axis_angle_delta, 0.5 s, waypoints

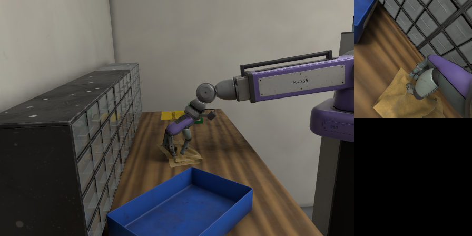R 436 -457 38, -2 -5 -100, 85 -52 0, 18, tips 15 32 121, 21 64 122, 4 66 122, -12 66 120, -28 68 108. Camera 1093 163 423, -70 -66 -28, -68 73 -3

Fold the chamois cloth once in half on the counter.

position: -0.2 0.1 -2.1; gripper: 2.2; thumb: 0.0 -0.3 0.1; index: 0.0 0.2 0.0; middle: 0.0 0.0 0.0; ring: 0.0 0.0 0.0; little: 0.0 0.0 0.0
